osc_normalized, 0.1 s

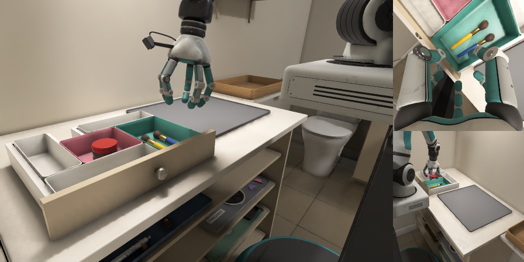R 373 296 957, 0 19 -98, -2 -98 -19, 71, tips 0 -44 147, 41 -13 147, 25 35 147, -26 35 147, -41 -13 147. Base. Camera -16 703 1103, 59 -71 -38, -76 -65 4

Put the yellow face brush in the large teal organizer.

[-0.089, -0.073, 0.030, -0.045, 0.002, -0.001, -0.17, 0.000, -0.022, 0.000, 0.020, -0.009, 0.000, 0.013, 0.017, 0.000, -0.013, 0.017, 0.000, -0.023, -0.007, 0.000, 0.000, 0.000, 0.000]
